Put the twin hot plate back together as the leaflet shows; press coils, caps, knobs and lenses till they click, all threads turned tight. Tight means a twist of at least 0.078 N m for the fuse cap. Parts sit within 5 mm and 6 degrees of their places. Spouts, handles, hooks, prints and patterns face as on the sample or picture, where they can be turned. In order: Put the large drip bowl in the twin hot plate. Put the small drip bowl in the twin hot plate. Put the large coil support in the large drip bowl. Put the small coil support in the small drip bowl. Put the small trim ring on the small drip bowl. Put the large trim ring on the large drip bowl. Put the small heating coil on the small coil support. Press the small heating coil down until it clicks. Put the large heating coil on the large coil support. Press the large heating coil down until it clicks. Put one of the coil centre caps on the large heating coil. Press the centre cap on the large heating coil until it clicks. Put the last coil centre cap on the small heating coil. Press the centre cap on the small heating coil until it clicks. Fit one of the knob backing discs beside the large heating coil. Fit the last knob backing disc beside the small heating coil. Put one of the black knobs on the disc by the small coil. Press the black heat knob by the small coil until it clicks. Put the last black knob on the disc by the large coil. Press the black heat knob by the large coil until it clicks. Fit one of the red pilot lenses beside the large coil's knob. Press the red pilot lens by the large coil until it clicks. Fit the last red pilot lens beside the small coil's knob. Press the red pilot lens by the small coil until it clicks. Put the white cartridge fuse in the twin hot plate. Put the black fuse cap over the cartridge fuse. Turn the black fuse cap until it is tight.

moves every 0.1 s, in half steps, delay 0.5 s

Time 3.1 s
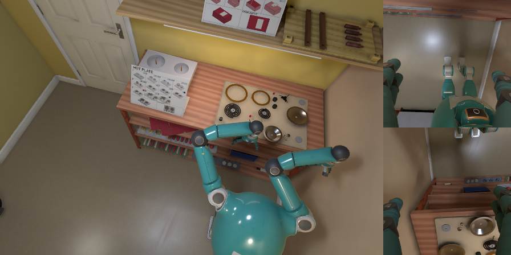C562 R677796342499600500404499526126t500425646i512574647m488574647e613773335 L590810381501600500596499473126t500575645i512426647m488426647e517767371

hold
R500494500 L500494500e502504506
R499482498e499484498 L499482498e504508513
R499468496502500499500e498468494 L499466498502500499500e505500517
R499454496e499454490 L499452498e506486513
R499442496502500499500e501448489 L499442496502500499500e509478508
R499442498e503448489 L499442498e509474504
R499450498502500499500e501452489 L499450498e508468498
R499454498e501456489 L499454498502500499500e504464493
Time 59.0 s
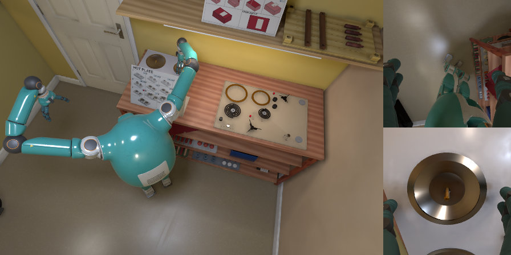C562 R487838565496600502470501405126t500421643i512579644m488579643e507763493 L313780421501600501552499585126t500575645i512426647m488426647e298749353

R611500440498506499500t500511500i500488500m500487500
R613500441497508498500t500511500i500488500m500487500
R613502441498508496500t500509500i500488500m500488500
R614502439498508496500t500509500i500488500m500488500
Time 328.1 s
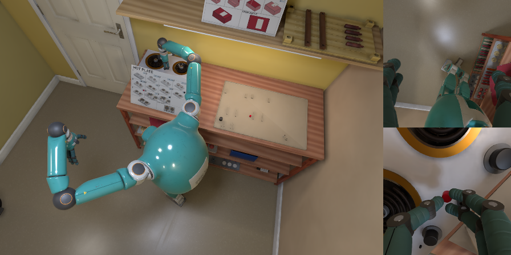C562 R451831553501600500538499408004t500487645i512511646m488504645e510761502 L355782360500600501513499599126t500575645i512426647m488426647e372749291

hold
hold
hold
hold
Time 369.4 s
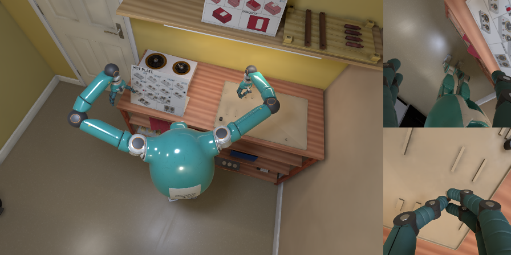C562 R596827489497600491403495477000t500493645i512508647m488505645e617760422 L403782447501600500582499557126t500575645i512426647m488426647e362749388

R496500504
hold
hold
hold
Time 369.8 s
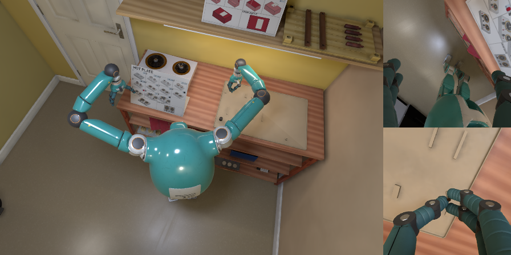C562 R582827500497599490402495481000t500493645i512508647m488505645e607761435 L403782447501600500582499557126t500575645i512426647m488426647e362749388

hold
B501502501
B503505503
B505510505
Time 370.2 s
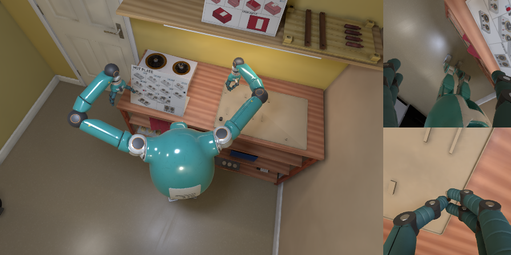C562 R579827502496599490402495481000t500493645i512508647m488505645e605761437 L403782446501600500582499557126t500575645i512426647m488426647e362749388

B508514507
B510518509
B512521511
B514524513
B515527514
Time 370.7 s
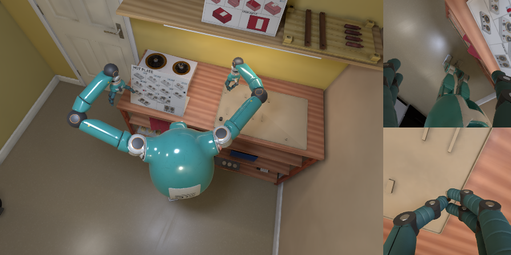C562 R578827503496599490402494480000t500493645i512508647m488505645e604761438 L402782446501600500582499558126t500575645i512426647m488426647e361749388

B516530516
B518533517
B519535518
B520536518
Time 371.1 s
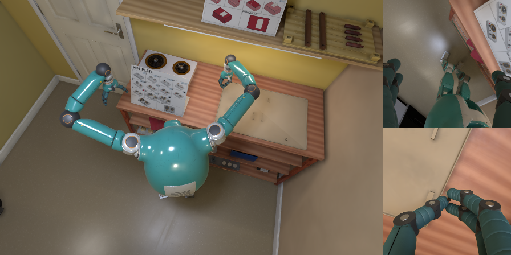C562 R565827509497599490403494477000t500493645i512508647m488505645e594761444 L390782447501600500580499560126t500575645i512426647m488426647e353749388

B520538519
B521538520
B521539520
B521539520
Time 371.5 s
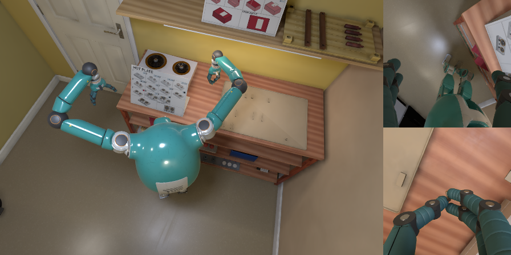C562 R543827518497599490404494473000t500493645i512508647m488505645e577761454 L372782448501600500577499564126t500575645i512426647m488426647e338749387

B521538520
B520537520
B519536519
B519534517
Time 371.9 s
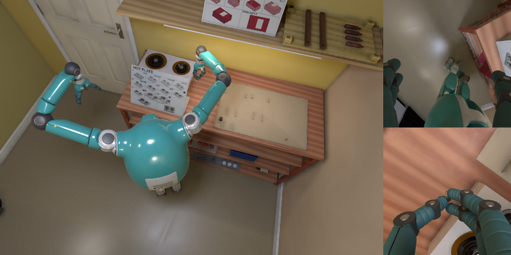C562 R517827528498599490406495467000t500493645i512508647m488505645e554761465 L350782447501600500573499568126t500575645i512426647m488426647e320749384

B518532516
B516530515
B514527514
B513523512
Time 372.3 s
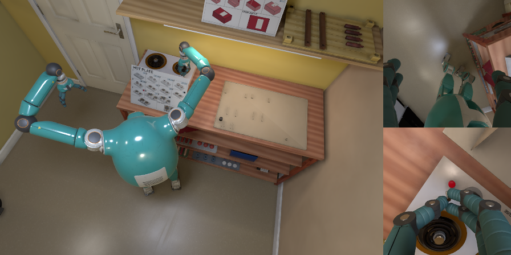C562 R489827535499599490408495461000t500493645i512508647m488505645e530761475 L328782445501600500569499572126t500575645i512426647m488426647e302749380

B511520511
B509516509
B507513507
B505509504
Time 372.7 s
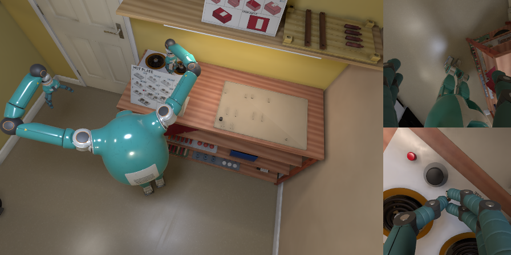C562 R466827541499599489410495457000t500493645i512508647m488505645e510761483 L309782443501600500565499576126t500575645i512426647m488426647e286749376

B503505502
hold
hold
hold
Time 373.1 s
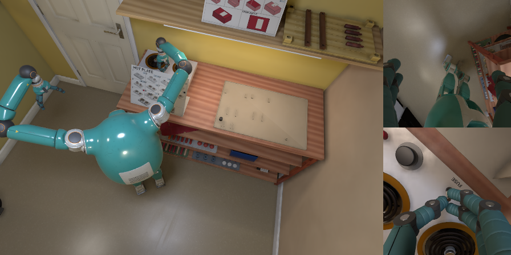C562 R452827543499599489411495454000t500493645i512508647m488505645e496761487 L298782441501600501563499578126t500575645i512426647m488426647e276749373

hold
hold
hold
hold
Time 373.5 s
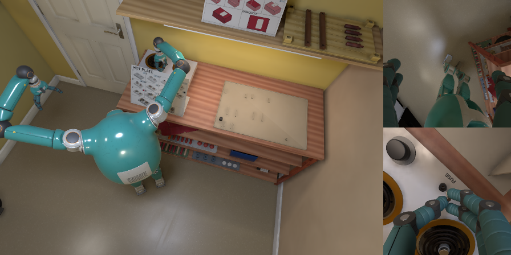C562 R449827544499599490412495454000t500493645i512508647m488505645e492761488 L296782440501600501563499578126t500575645i512426647m488426647e273749373

R506512502500500504500
R508524506499500506500
R508530506499500506500
R505528504500500504500
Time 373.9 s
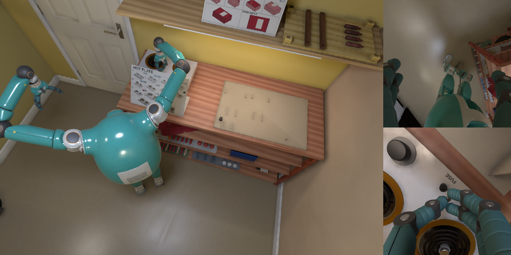C562 R450827544499599490412495454000t500493645i512508647m488505645e493761488 L296782440501600500563499578126t500575645i512426647m488426647e274749373

R504524502501500503500
R502516501
hold
R500502500
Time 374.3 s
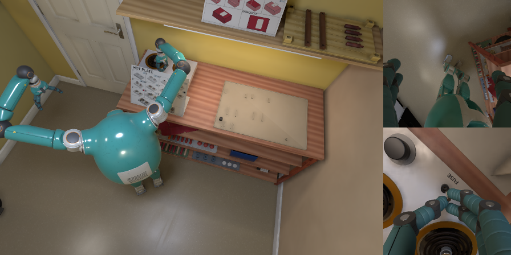C562 R451830544496599489412492454000t500493645i512508647m488505645e493763488 L296782440501600501563499578126t500575645i512426647m488426647e274749373

hold
hold
R500502500t500503499i500492497
R500504500
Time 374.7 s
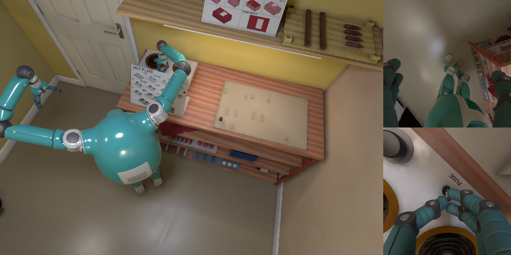C562 R451834545495599490412490454000t500493645i512508647m488505645e494765488 L296782440501600501563499578126t500575645i512426647m488426647e274749373

R498508499
R498510499
R500512500
R500512500
R500510500
R500510500
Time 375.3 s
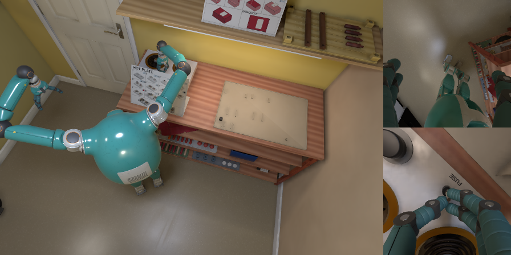C562 R451835545495599490412490454000t500493646i512508647m488505645e494765488 L296782440501600501563499578126t500575645i512426647m488426647e274749373

R500512500
R500512500
R500512500
R500512500
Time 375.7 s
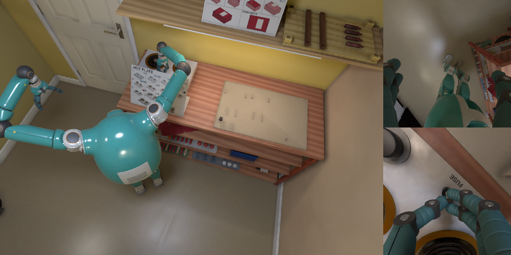C562 R451837545495599490412490454000t500493646i512507647m488505645e494766489 L296782440501600501563499578126t500575645i512426647m488426647e274749373

R500500500
hold
hold
hold
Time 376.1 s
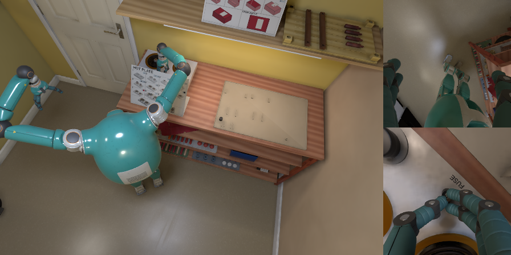C562 R451840545495599490412490454000t500493646i512507647m488505645e494767489 L296782440501600501563499578126t500575645i512426647m488426647e274749373

hold
hold
R502500501t500503499i500497499
R502498501t500501500i500499500
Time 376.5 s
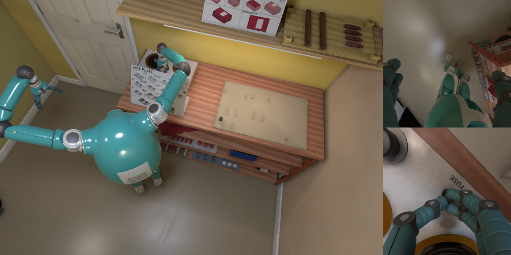C562 R451840545495599490412490454000t500493646i512507647m488505645e494767489 L296782440501600500563499578126t500575645i512426647m488426647e274749373

Rt500499500i500501500m500502500
Rt500497500i500502500m500503500
Rt500496499i500503499m500505500
Rt500492499i500506499m500508500
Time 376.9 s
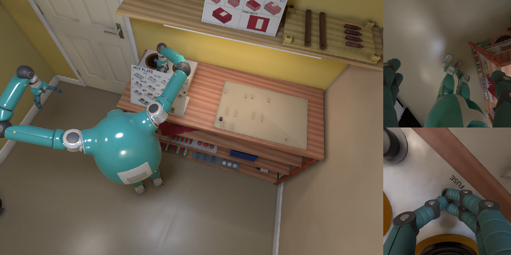C562 R451840545495599490412490454000t500493646i512507647m488505645e494767489 L296782440501600501563499578126t500575645i512426647m488426647e274749373

Rm500506501
Rt500496500m500505501
Rm500503501
R500486500t500491500i500509500m500511501
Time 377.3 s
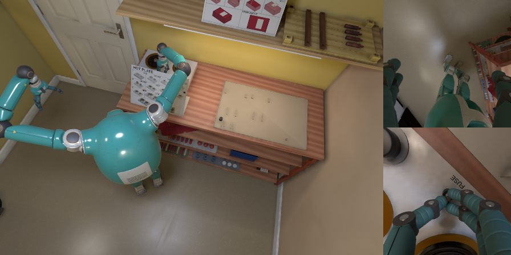C562 R451840545495599490412490454000t500491646i512509647m488506645e494767489 L296782440501600501563499578126t500575645i512426647m488426647e274749373

R500466500t500488500i500512500m500513501
R516456494500490500500t500490500
R543464481500472500500
R563478475500456500500
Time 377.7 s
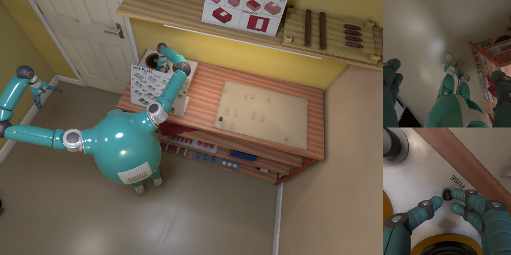C562 R451840545495599490412490454012t500484645i512514646m488513646e494767489 L296782440501600501563499578126t500575645i512426647m488426647e274749373

R571492471500446500500
R568498472500442500500
R563500475502442501500
R558500477502442501500
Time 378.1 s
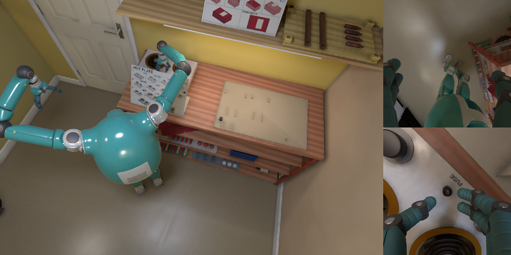C562 R452834544495599490413491451033t500474645i512524646m488524647e495765488 L296782440501600501563499578126t500575645i512426647m488426647e274749373

R555500478500440500500
R552500479500440500500
R552502479502440501500
R550500480502440501500
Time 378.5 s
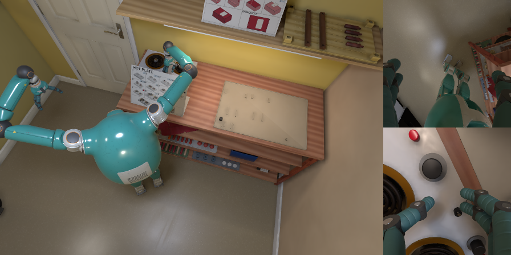C562 R467831539499599490437491423037t500473645i512527646m488526647e505763481 L296782440501600501563499578126t500575645i512426647m488426647e274749373

R548500479502440501500
R547500481501440503500
R547500481499442502500
R547500481499442502500
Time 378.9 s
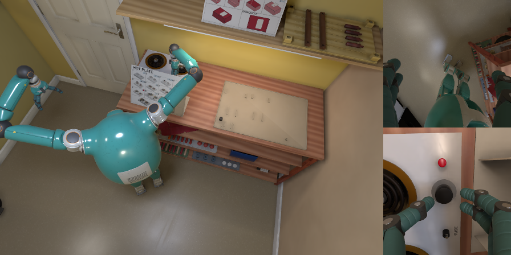C562 R479831534503600492477493403037t500473645i512527646m488526647e513762473 L296782440501600501563499578126t500575645i512426647m488426647e274749373

R545500480501440503500
R547500481501440503500
R547500481499440502500
R548500479499440502500
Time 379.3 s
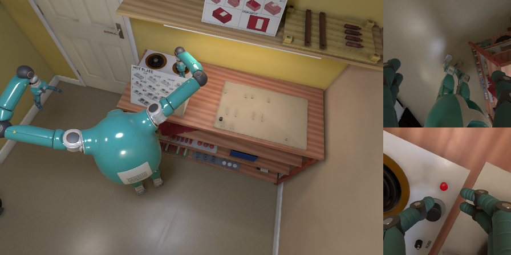C562 R490831530504600496521495402037t500473645i512527646m488526647e519760465 L296782440501600501563499578126t500575645i512426647m488426647e274749373

R548500479499440502500
R550500480499440502500
R552502481498440504500
R552500479498440504500
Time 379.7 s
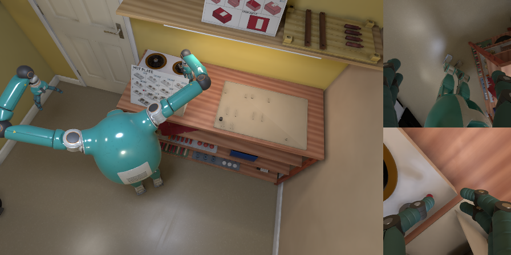C562 R500831526504600499561496421037t500473645i512527646m488526647e524759458 L296782440501600501563499578126t500575645i512426647m488426647e274749373

R555500478499440502500e513500469
R558500477499440502500
R560500477498440504500
R564506473497442501500
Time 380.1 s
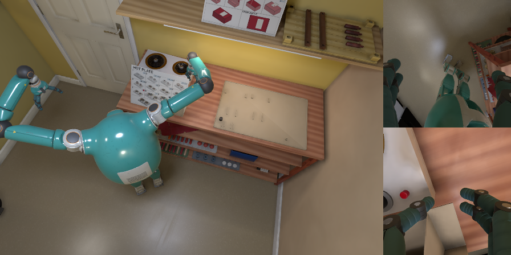C562 R511831522503600500589497455037t500473645i512527646m488526647e527757450 L296782440501600501563499578126t500575645i512426647m488426647e274749373

R566510473497444501500
R560524476497452501500
R552538479498462499500
R539544484500474500500
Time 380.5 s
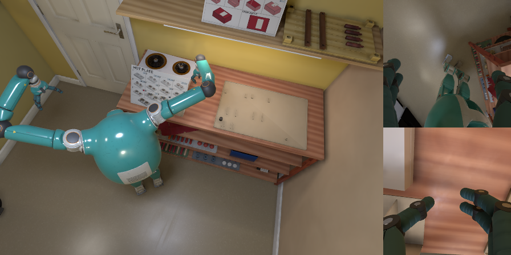C562 R522831517501600502600499498037t500473645i512527646m488526647e530756443 L296782440501600501563499578126t500575645i512426647m488426647e274748372

R521542492500486500500
R508528497
hold
R500502500
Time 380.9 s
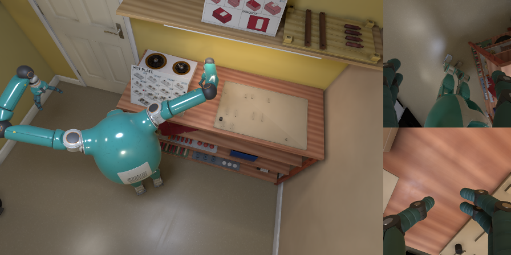C562 R536834512500600500593500537037t500473645i512527646m488526647e531756440 L296782440501600501563499578126t500575645i512426647m488426647e274749373

hold
hold
B497502494
B491506480
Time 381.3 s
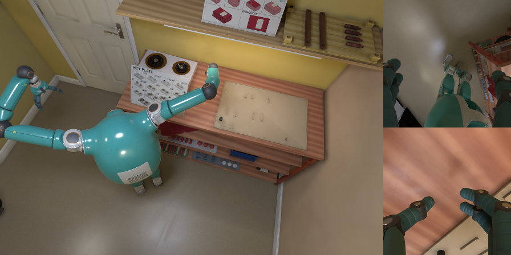C562 R542842510500600500587500549037t500473645i512527646m488526647e531756441 L296782440501600501563499578126t500575645i512426647m488426647e274749373

B482511462
B476515448
B473517442
B474516444
B479512455
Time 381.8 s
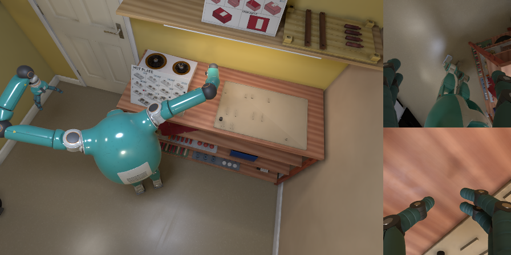C562 R542843509500600500588500548037t500473645i512527646m488526647e531757440 L297782441501600500563499578126t500575645i512426647m488426647e273749373

B488507473
hold
hold
hold
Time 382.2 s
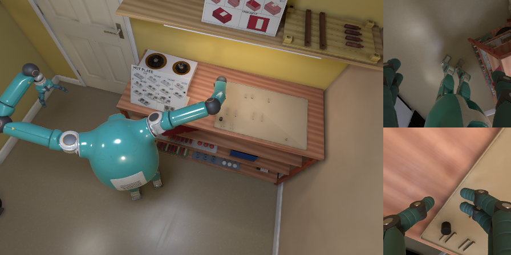C562 R556842477500600500594500535037t500473645i512527646m488526647e535756411 L303782444501600500573499568126t500575645i512426647m488426647e271748381

hold
hold
hold
hold
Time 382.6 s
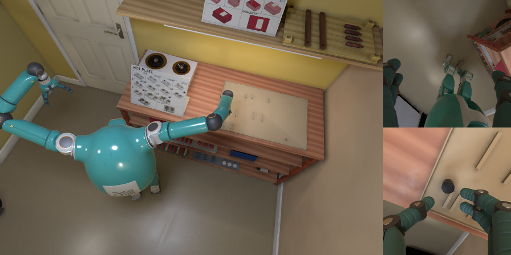C562 R562842455500600501596500526037t500473645i512527646m488526647e535756391 L307782446501600501579499561126t500575645i512426647m488426647e270749386

hold
hold
hold
R500514498500492500500
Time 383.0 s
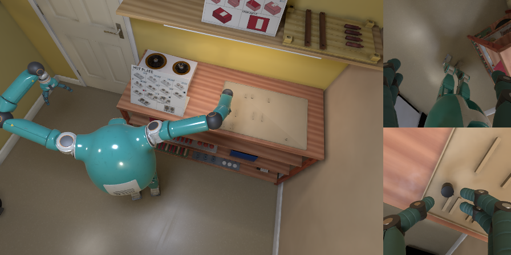C562 R562842457500600500596500527037t500473645i512527646m488526647e536757392 L307782446501600500579499561126t500575645i512426647m488426647e270749386

R499528496500482500500
R499538496500480500500
R500542498500482500500
R500536498500488500500
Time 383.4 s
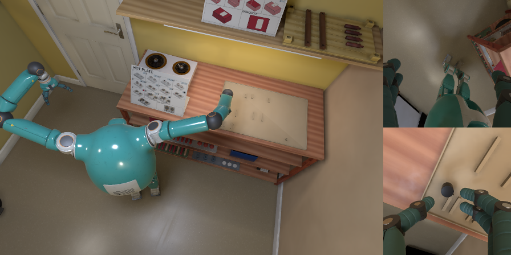C562 R562842457500600500596500527037t500473645i512527646m488526647e536757392 L307782446501600500579499561126t500575645i512426647m488426647e270749386

R500526498500494500500
R500516498
R500512500
hold
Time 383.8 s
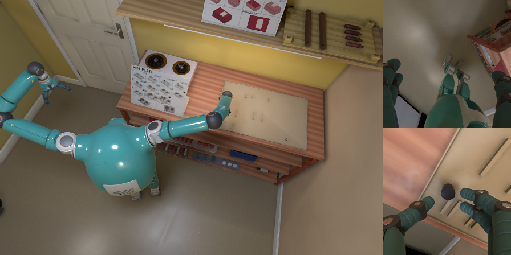C562 R562847456500600500593500536037t500473645i512527646m488526647e536757394 L307782446501600500579499561126t500575645i512426647m488426647e270749386

hold
hold
R500502500t500505500i500495500m500495500
R500504500
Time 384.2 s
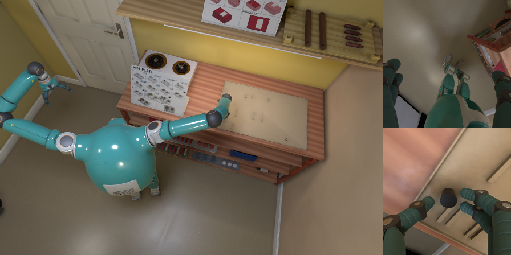C562 R562854456500600500591500542037t500473645i512527646m488526647e536758396 L307782446501600500579499561126t500575645i512426647m488426647e270749386

R500504500t500505500m500495500
Rt500505500i500495500m500495500
Rt500505500i500495500m500495500
Rt500505500m500495500
Rt500505500i500495500m500495500
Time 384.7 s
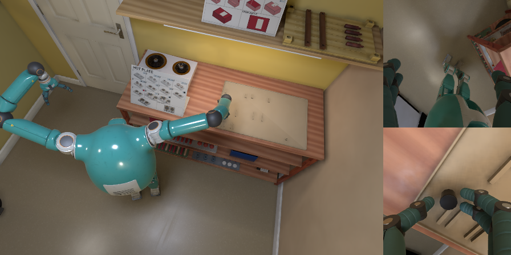C562 R562855456500600500591500542035t500473645i512526646m488526647e536758397 L307782446501600500579499561126t500575645i512426647m488426647e270749386

Rt500499500i500495500m500499500
Rt500499500i500498500
Rt500506498i500498499m500495498
Rt500512496i500496498m500492497
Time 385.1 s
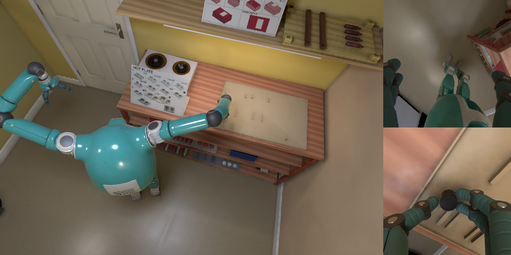C562 R562855456500600500591500542023t500480645i512520646m488519647e536758397 L307782446501600500579499561126t500575645i512426647m488426647e270749386

Rt500510497m500494498
Rt500509497i500495498m500492498
Rt500509497i500494498m500492497
hold
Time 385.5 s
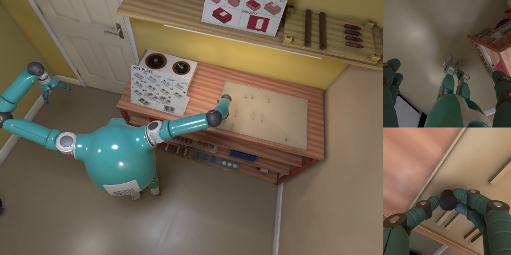C562 R562855456500600500591500542020t500480646i512516647m488518647e536758397 L307782446501600500579499561126t500575645i512426647m488426647e270749386

R500498500
R500484500
R500466500
R497448493
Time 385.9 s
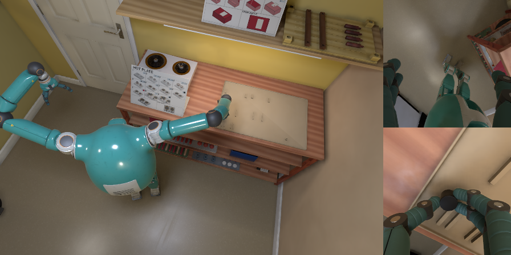C562 R562855456500600500591500542018t500483645i512517646m488518647e536758397 L307782446501600500579499561126t500575645i512426647m488426647e270749386

R494438485
R490450472
R490468462
R490486462e497496457
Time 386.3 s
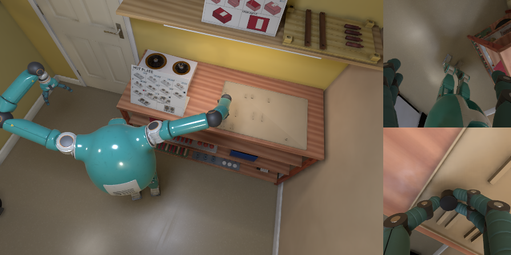C562 R562854456500600500591500542017t500483645i512517646m488517647e536758396 L307782446501600500579499561126t500575645i512426647m488426647e270749386

R493496470
R494502485
hold
R500500500
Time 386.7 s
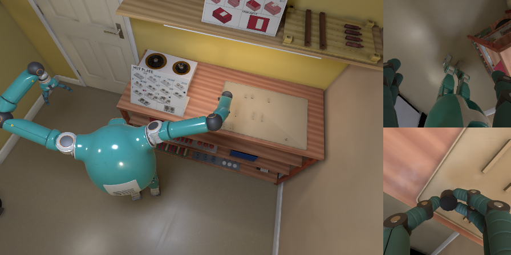C562 R561842453500600500591500542017t500483645i512517646m488517647e535755388 L307782446501600500579499561126t500575645i512426647m488426647e270749386

hold
B500500501
B500496508
B499490520
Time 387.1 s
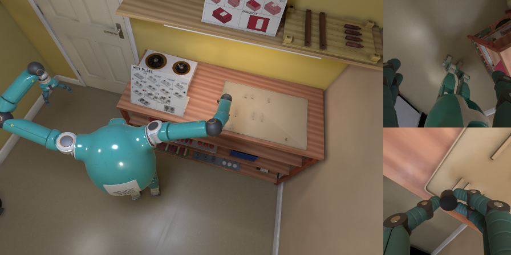C562 R560840446500600500591500542017t500483645i512517646m488517647e535754381 L307782446501600500579499561126t500575645i512426647m488426647e270749386

B498484534
B498477548
B498472559
B498468566
B499466570
